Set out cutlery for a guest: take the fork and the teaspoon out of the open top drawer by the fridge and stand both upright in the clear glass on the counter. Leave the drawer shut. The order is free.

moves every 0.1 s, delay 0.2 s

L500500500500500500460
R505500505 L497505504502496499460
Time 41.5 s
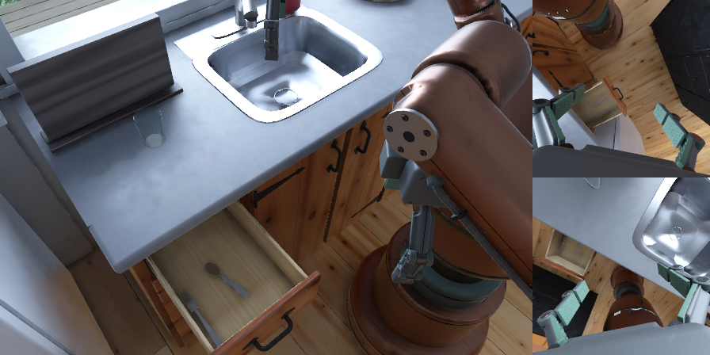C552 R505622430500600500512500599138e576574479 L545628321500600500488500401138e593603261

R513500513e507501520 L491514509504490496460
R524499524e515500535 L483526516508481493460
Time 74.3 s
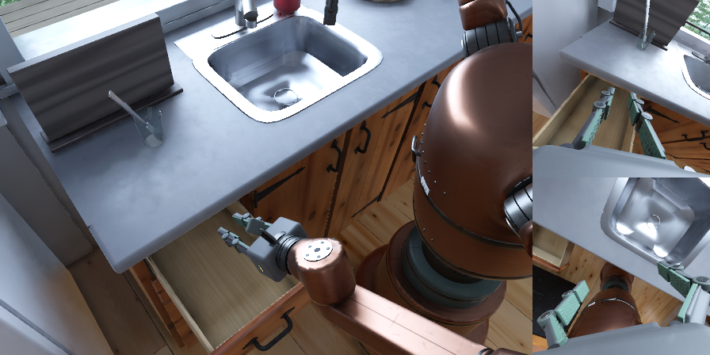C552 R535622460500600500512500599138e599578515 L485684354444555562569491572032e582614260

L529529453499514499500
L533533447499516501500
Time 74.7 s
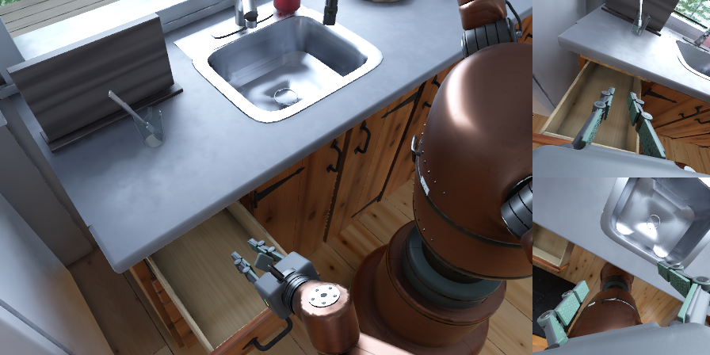C552 R535622460500600500512500599138e599578515 L492692342453556568578490562032e591622254

L530542447498517504500
L528547449497518505500
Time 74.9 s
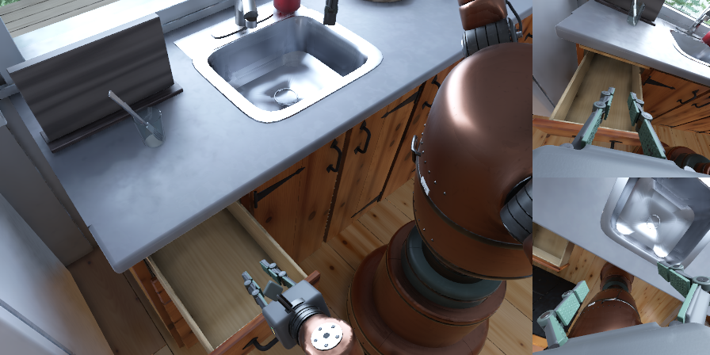C552 R535622460500600500512500599138e599578515 L497698333459556572584492554032e597625251

L525550453496519505500e489506499
L519552462496520504500e475511502
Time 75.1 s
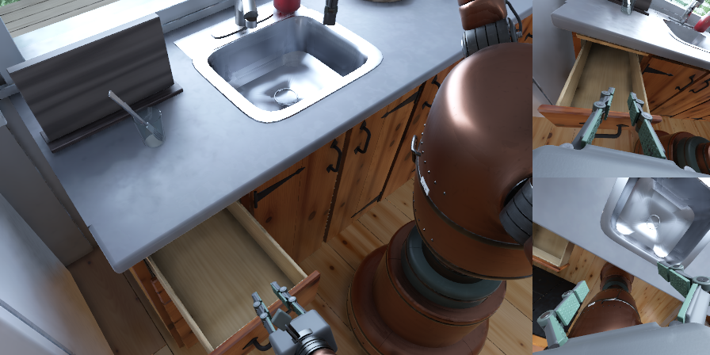C552 R535622460500600500512500599138e599578515 L502705324465556575589494546032e600627250

L514551472496521503500
L508548482497520501500
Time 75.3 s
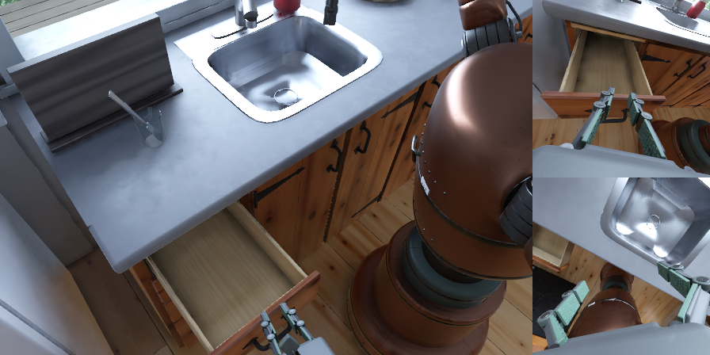C552 R535622460500600500512500599138e599578515 L506712317470556577593498537032e599627250

L503539492497517500500
L500522500498510499500
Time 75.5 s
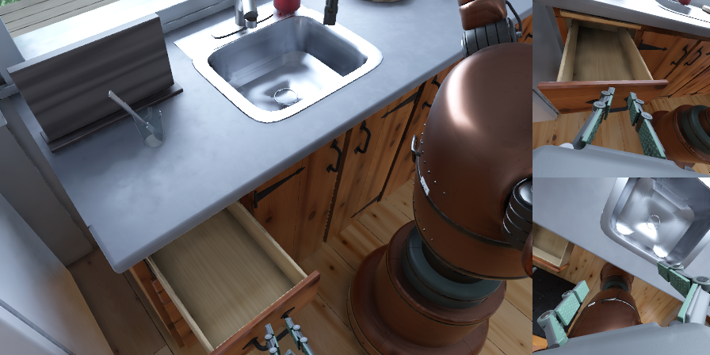C552 R535622460500600500512500599138e599578515 L508720313478557579596500527032e595629251

hold
L501503501
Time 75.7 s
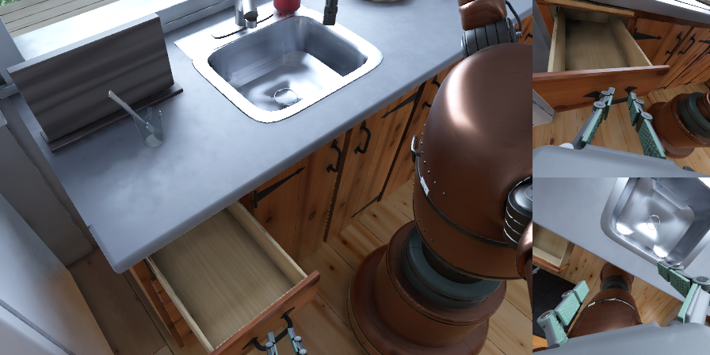C552 R535622460500600500512500599138e600578515 L508726312486558580598500517032e588632252

hold
L500501500500500500500
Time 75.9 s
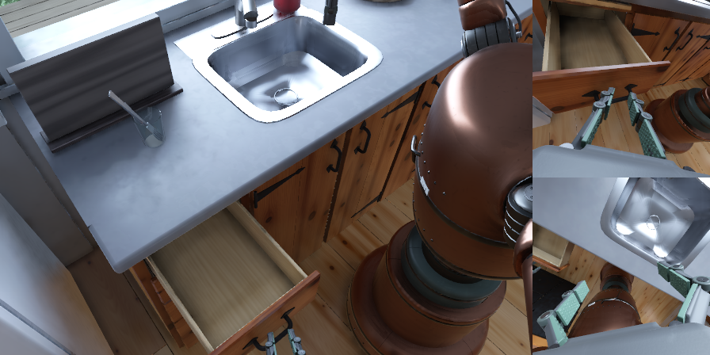C552 R535622460500600500512500599138e599578515 L508727312488559580599500515032e585633253

L500500500
hold
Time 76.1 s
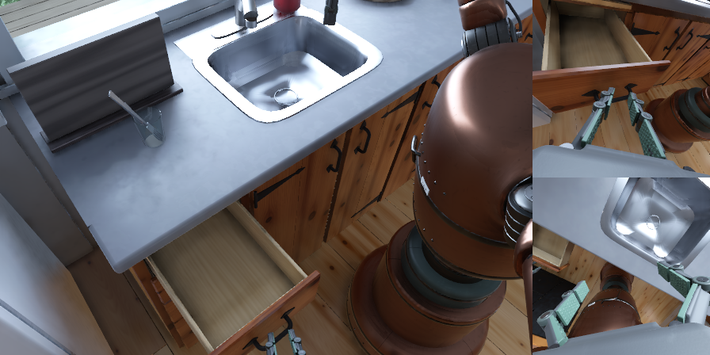C552 R535622460500600500512500599138e599578515 L508728312488559580599500515032e585633253

hold
L493499509500500500468
L485500519
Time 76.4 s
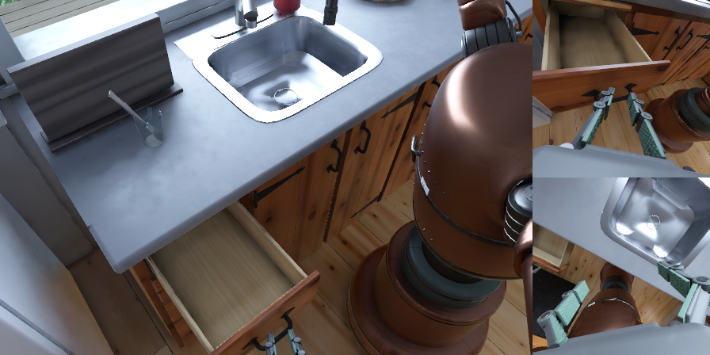C552 R535622460500600500512500599138e599578515 L508728312488559580599500515032e585633253

L476499530
L472500536
